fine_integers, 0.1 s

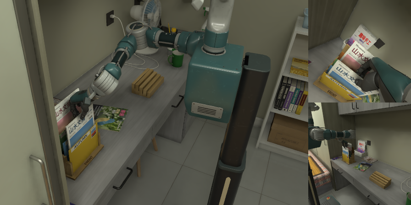R 526 74 1004, 7 -3 -100, 99 -8 8, 1, tips 15 38 124, 24 54 125, 6 53 125, -10 43 56, -22 42 51. Base. Camera -4 965 1808, 20 -79 -58, -96 -28 6
52630,7395,100437,22584,20794,526,62,1487,3825,12419,2381,5443,12537,613,5330,12545,-1024,4287,5603,-2194,4173,5079,0,0,0

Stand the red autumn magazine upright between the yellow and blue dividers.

53578,7205,100209,22306,20533,1010,0,1585,4903,12035,2298,5064,12405,557,4799,12279,-1038,4314,5593,-2155,4171,5071,9,0,0
